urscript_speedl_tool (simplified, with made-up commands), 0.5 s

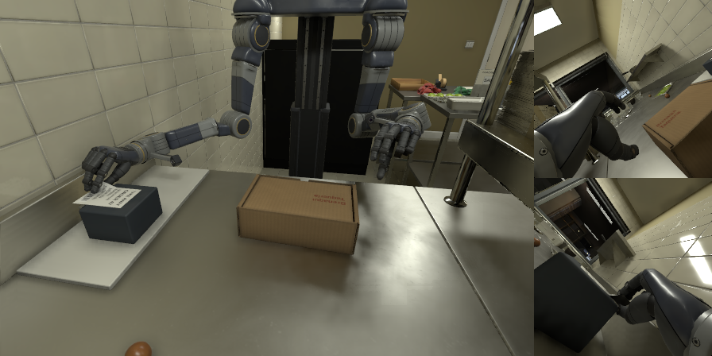R -396 310 547, -37 53 -77, -1 -83 -56, 1, tips 15 38 124, 24 53 126, 6 53 125, -10 40 66, -22 39 59. L 244 253 540, -43 67 -61, 39 75 54, 72, tips 16 -3 124, 24 -90 125, 7 -90 125, -9 -41 66, -21 -39 59. Base. Camera 404, 0 46 89, 100 0 0

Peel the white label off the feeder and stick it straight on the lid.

right: speedl(in_tool([0.000, 0.000, 0.000, 0.00, 0.00, 0.00]), a=5)
right: rq_move(255)
right: set_thumb([0.002, 0.016, -0.006])
right: set_index([-0.003, -0.011, -0.005])
right: set_middle([-0.002, -0.007, -0.005])
right: set_ring([0.001, -0.001, -0.006])
right: set_little([0.001, 0.000, -0.005])
left: speedl(in_tool([0.000, 0.000, 0.000, 0.00, 0.00, 0.00]), a=5)
left: rq_move(62)
left: set_thumb([0.000, 0.000, 0.000])
left: set_index([0.000, 0.000, 0.000])
left: set_middle([0.000, 0.000, 0.000])
left: set_ring([0.000, 0.000, 0.000])
left: set_little([0.000, 0.000, 0.000])
set_base([0.000, 0.000, 0.000])
